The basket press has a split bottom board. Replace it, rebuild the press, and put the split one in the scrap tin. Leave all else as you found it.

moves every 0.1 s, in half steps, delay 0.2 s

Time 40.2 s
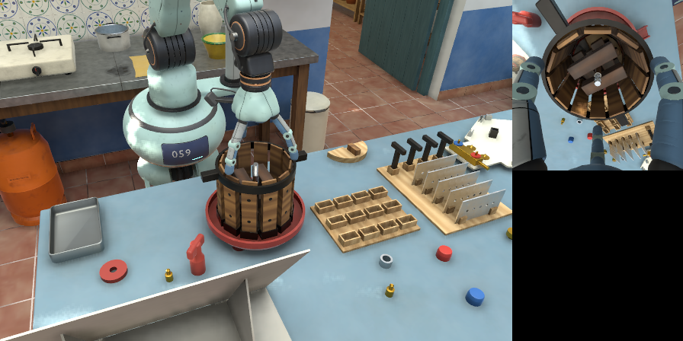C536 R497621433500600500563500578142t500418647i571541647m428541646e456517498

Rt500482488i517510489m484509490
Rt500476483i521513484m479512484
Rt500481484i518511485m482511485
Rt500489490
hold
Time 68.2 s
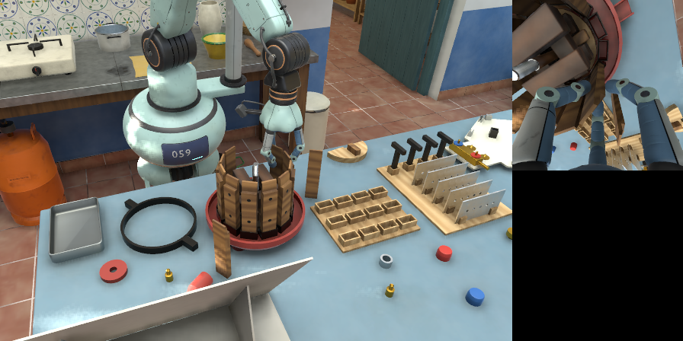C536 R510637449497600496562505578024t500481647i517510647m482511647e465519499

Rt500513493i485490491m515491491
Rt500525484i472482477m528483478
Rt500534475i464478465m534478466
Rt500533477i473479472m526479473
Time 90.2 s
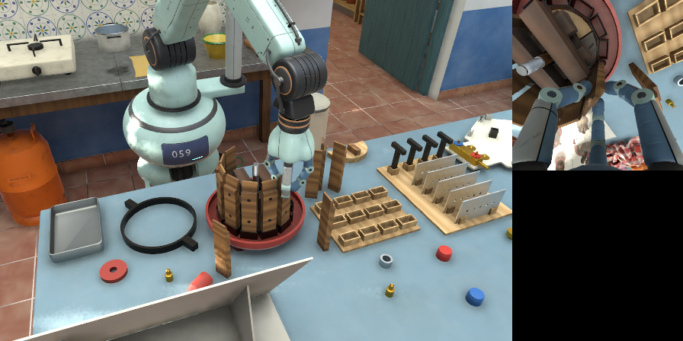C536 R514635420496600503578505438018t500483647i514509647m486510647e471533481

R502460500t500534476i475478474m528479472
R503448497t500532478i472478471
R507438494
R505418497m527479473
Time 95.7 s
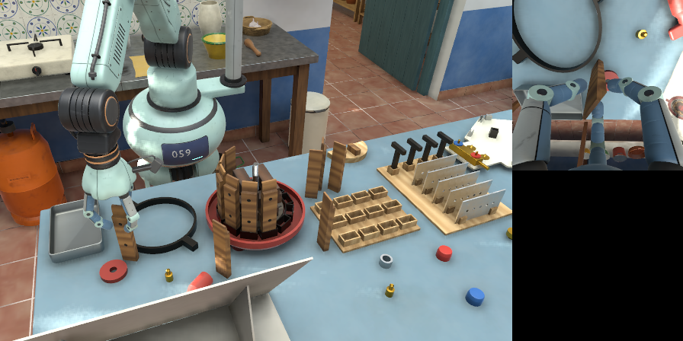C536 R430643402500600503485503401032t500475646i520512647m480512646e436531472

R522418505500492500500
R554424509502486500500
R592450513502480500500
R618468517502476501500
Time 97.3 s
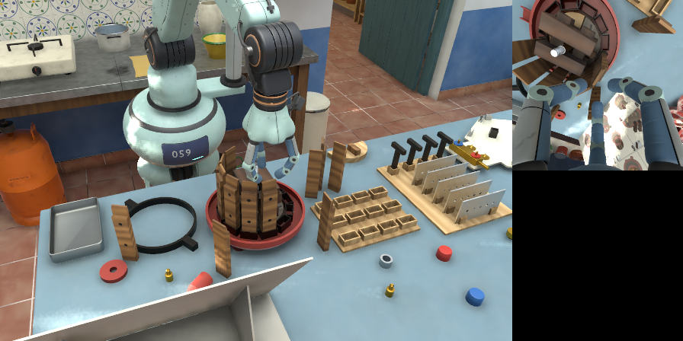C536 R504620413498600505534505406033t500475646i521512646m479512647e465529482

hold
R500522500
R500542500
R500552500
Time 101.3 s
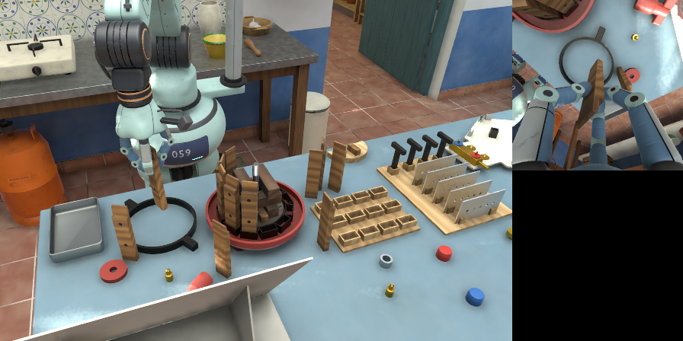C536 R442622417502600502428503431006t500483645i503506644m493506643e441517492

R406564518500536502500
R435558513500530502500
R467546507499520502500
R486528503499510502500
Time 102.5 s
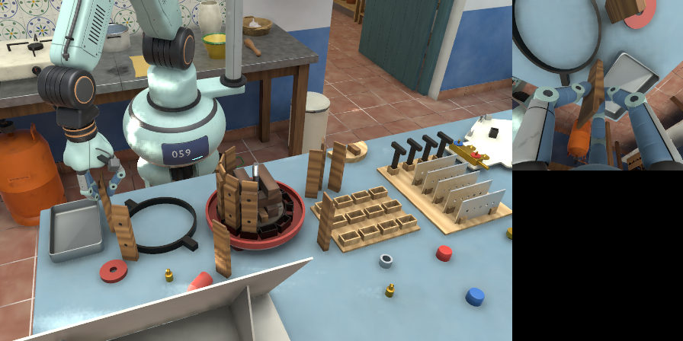C536 R413644423502600502408502461006t500483645i503506644m493506643e430522484

R500512502
hold
hold
R498504500
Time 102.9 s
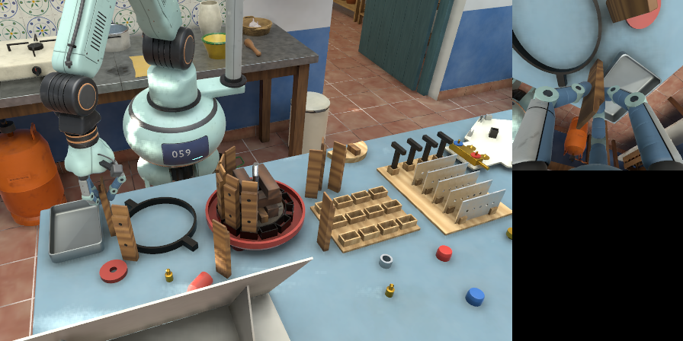C536 R413646423500600502409501459006t500483645i503506644m493506643e430523482

R498500500
hold
hold
Rt500516492i482487485m517489487
Rt500501500i499500500m501500500
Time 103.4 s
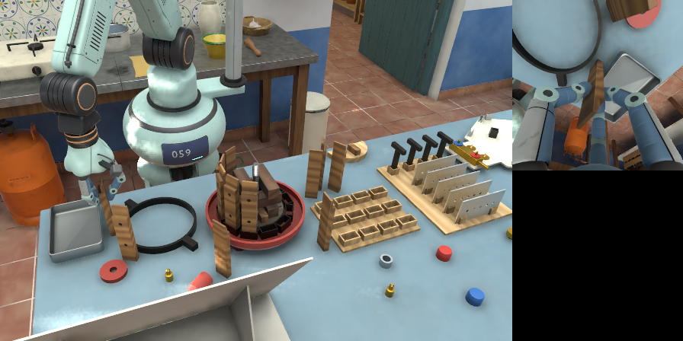C536 R413646423500600503409501459006t500483645i503506644m493506643e430523482

Rt500498500i502501500m498501500
Rt500496500i503502500m497502500
R500502500t500493500i511505500m492504501
Rt500491501i514505501m491504502
Rt500494501i513504501m491503502
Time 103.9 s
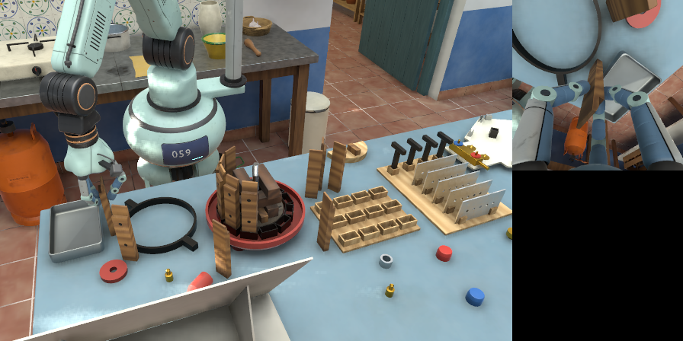C536 R413646423500600503409501459013t500479645i506508645m490508644e430523482

Rt500501501i509501502m494502502
Rm496501501
hold
Ri501500500
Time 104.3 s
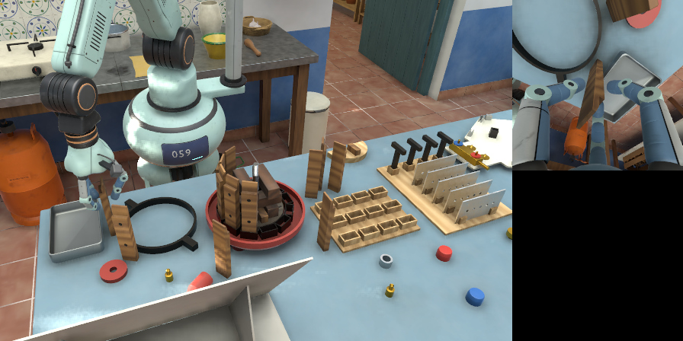C536 R413646423500600503409501459031t500473646i518512646m482511646e430524482

hold
Rm499500500
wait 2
R500474500
R500448500t500499500i501500500m499501500
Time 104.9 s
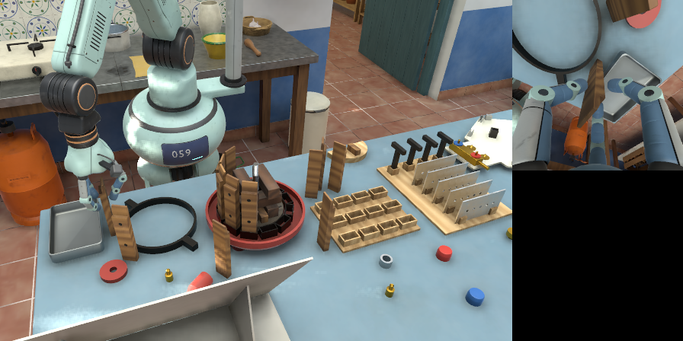C536 R413646423500600502409501459032t500476647i521512647m479512646e430523482

R502426501500498500500
R510416499502492500500
R544424495502478500500
R584444489501464498500
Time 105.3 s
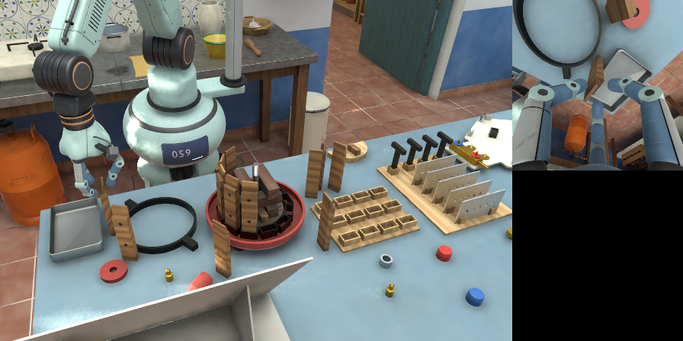C536 R413634423500600502409501458034t500475647i521512647m478513646e431520488

R612464486501460498500
R624478485501460498500
R627486482501460498500
R627488482501462498500
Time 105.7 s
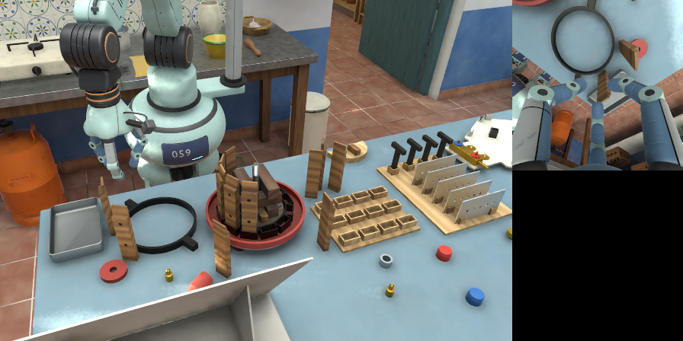C536 R432622420500600503423502436034t500475647i521512647m478513646e437516494

R626488484501462498500
R626488484501462496500
R626488482501462496500
R626488482499462496500
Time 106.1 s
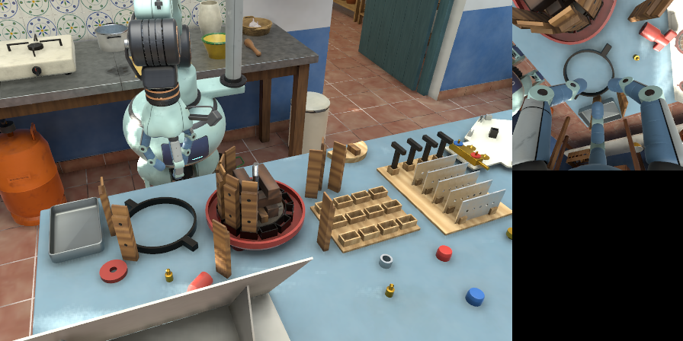C536 R456620417500600504442503419034t500475647i522512647m478513646e445518492

R618498484499462496500
R606508487501462498500
R572520490501470498500
R540528494499480496500
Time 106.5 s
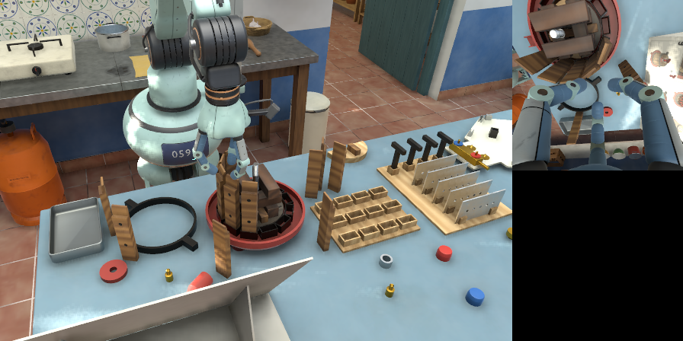C536 R486618413500600504471504404034t500475647i522512647m478513646e454523486

R516520498500488498500
hold
hold
hold
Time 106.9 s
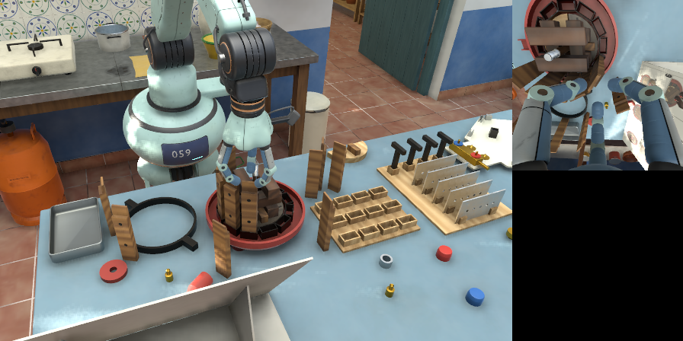C536 R494622412500600505485505401034t500475647i522512647m478513646e460527482

R500516498
R500532498
R500542500
R500542500
R500540500
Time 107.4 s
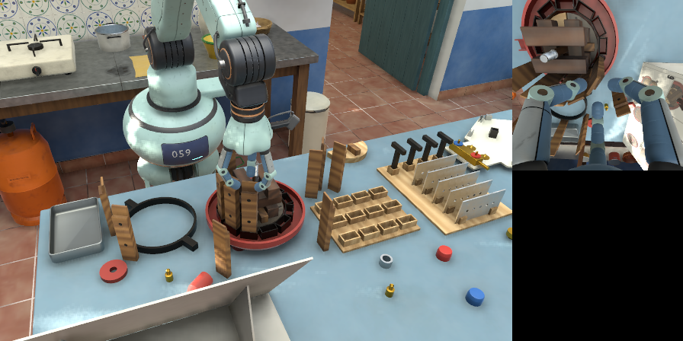C536 R494625412500600505485505401034t500475647i522512647m478513646e460528481

R500532500t500505500i496498500m504498500
R500520500
Rt500505500i496498500
Rt500505500i495498500m504498500
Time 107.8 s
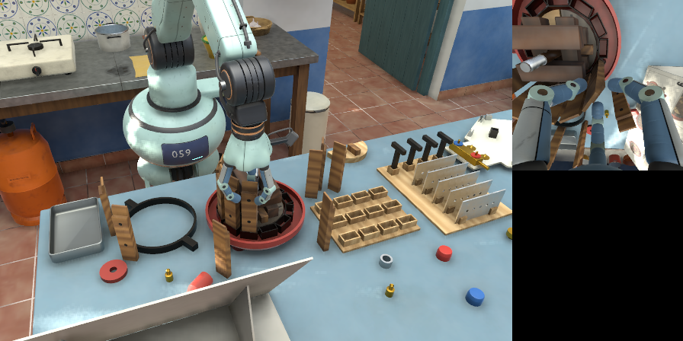C536 R494634412500600505485505401033t500476647i521512647m478513646e461531478

Rt500505500i496498500m504498500
Rt500505500i496497500m504498500
Rt500501500i499499500m500499500
Rt500513494i484490491m515490492
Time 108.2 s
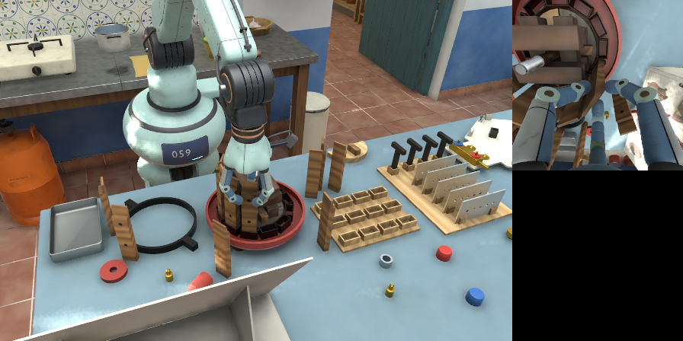C536 R494635412500600505485505401022t500482647i516510647m483510646e462531478

R500498500t500525484i471482477m528482478
R500482500t500533476i464478465m536478466
R500462498t500533476i475479474m526480475
R498452490t500533477i473479472m527480473
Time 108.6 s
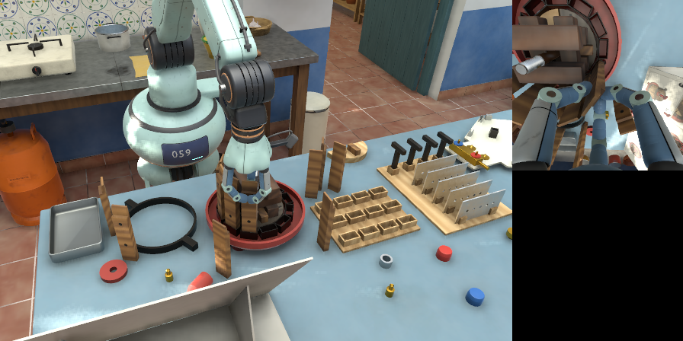C536 R494634412500600505485505401008t500484646i505508642m494508642e462531478

R496452478500502500500t500532478
R493456456500506500500
R491454442500512500500
R491424459500530500500
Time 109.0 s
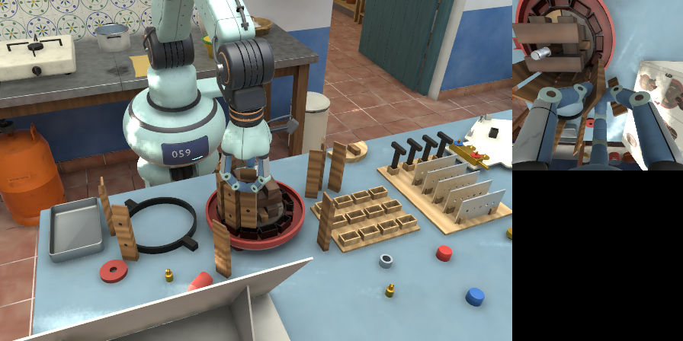C536 R494625409500600505484505401007t500485645i504509642m494509642e460529480

R488394487498548500500
R456398499499566502500
R419428498499576502500
R393478493499572502500
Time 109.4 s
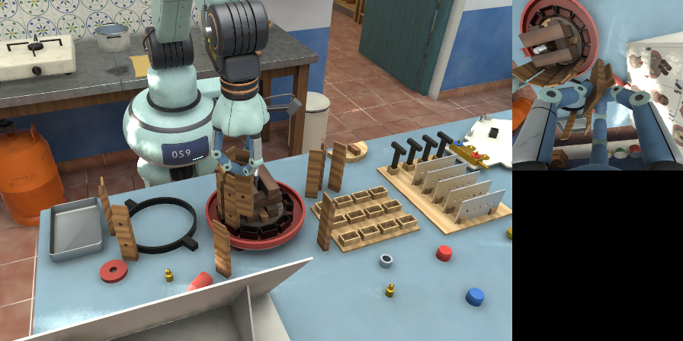C536 R492609401501600504463504407007t500485645i504509642m494509642e459530478

R376518491500564500500
R372542492500560500500
R378552492499560502500
R399576493499562502500
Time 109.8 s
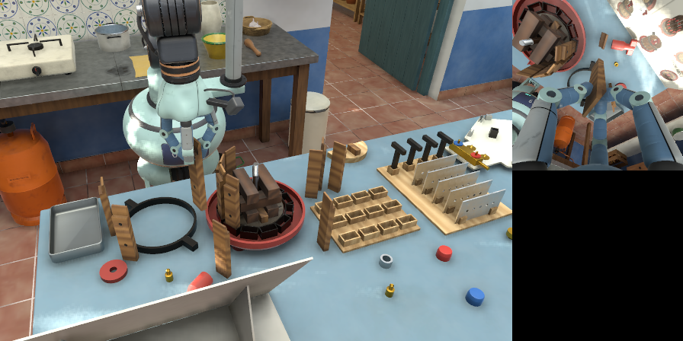C536 R470602400502600502421503439007t500485645i504509642m494509642e449524482

R422598493498564500500
R453612495500560500500
R479612499500552502500
R496590499499538502500
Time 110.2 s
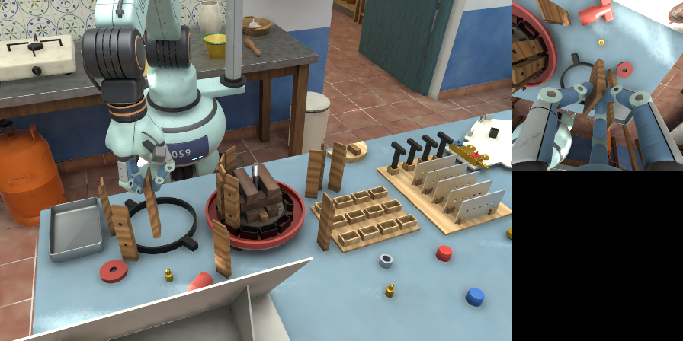C536 R446621398503600501401503489007t500485645i504509642m494509642e442525480

R502560500498524500500
R502530501498512500500
R500510502500504500500
hold
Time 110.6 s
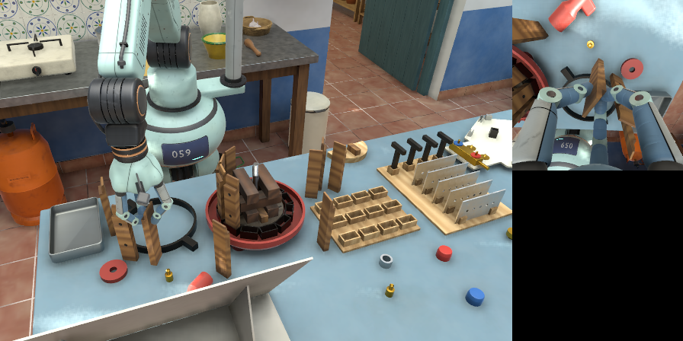C536 R444639398502600500401502514007t500485645i504509642m494509642e441531473

hold
R502506500
R502514500500498500500
R500518500500496500500
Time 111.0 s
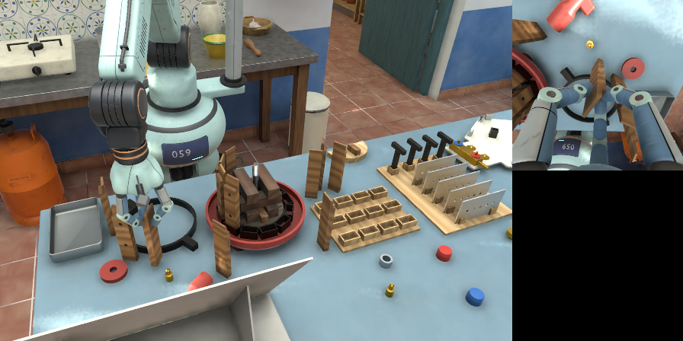C536 R444639398502600500401502515007t500485645i504509642m494509642e442531473

R500516500
R500510500
hold
hold
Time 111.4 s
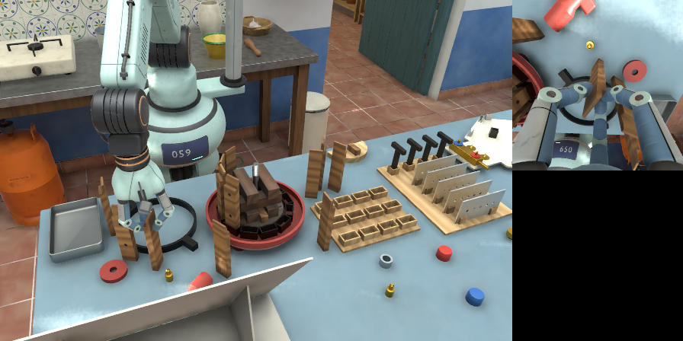C536 R444643398502600500401502513007t500485645i504509642m494509642e442532471

Rt500517491i485488488m515488489
Rt500500501i499500500m501500500
Rt500498500i502501500m498501500
Rt500496500i503502500m497502500
Rt500494499i508503501m493502501
Rt500493500i510502503m491502503
Ri511501503m490502503
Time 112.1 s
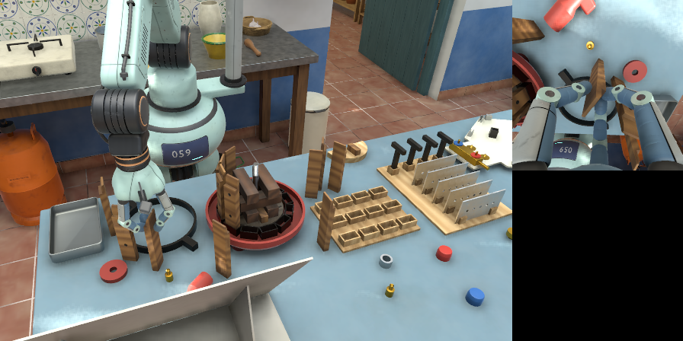C536 R444643398502600500401502513013t500482646i506510643m492510642e442532471

Rt500498501i509501503m492501503
hold
Rm497500501
hold
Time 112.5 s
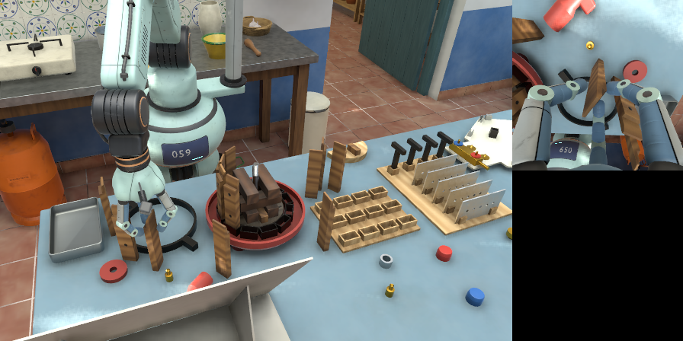C536 R444643398502600500401502513029t500475646i517512645m482512645e442532471

Ri501500500
hold
R500486500
R500460500
R502432501500492500500t500499500i501500500m499501500
R507410504502478500500
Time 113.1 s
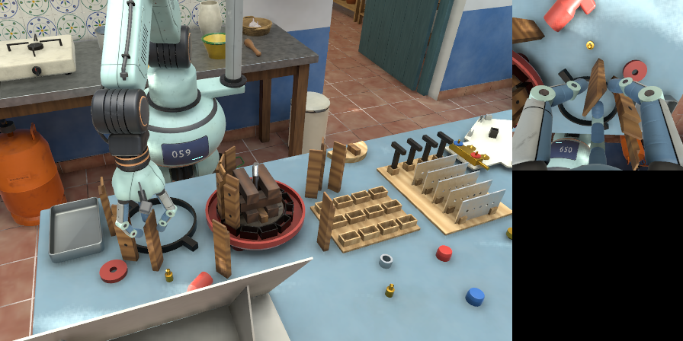C536 R445642398502600500401502513032t500476647i520513646m479512646e442532472

R533412514502458500500
R570426532502438500500
R601448546502428500500
R615472553501430498500
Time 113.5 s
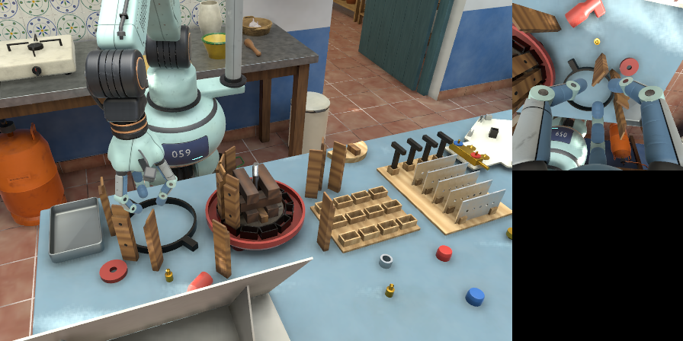C536 R446627399503600500400503502034t500475647i521513646m479513646e442526479

R615492553501436498500
R608506549501438498500
R587516540501444498500
R549528522501460498500
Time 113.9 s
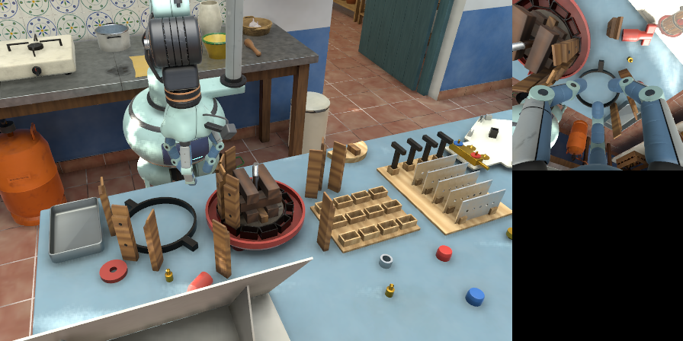C536 R471617410502600502415503447034t500475647i521513646m479513646e450521487

R523526511501476498500
R507514502501490498500
hold
R500500500
